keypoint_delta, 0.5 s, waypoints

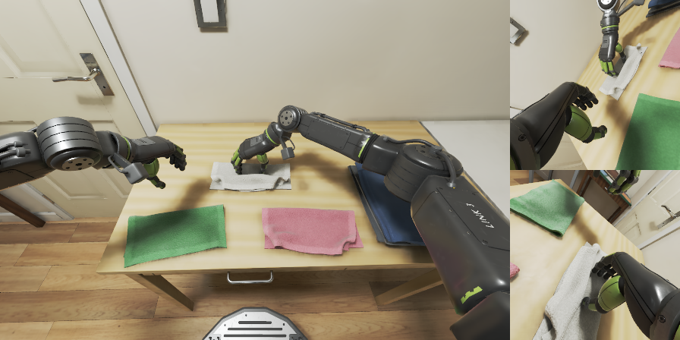R -14 515 445, -5 100 0, -100 -5 2, 54, tips 15 12 124, 21 81 125, 4 81 125, -13 82 121, -28 84 110. L -207 399 333, 0 100 8, -51 7 -86, 48, tips 15 -15 124, 21 -78 125, 4 -78 125, -13 -79 122, -27 -81 109. Base. Head 0 49. Camera 1345, 0 75 66, 100 0 0

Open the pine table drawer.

R500508500505499500496499500t500500500i500500500r500500500l500500500 L500500500t500500500i500500500m500500500r500500500l500501500 B500500500 E500500
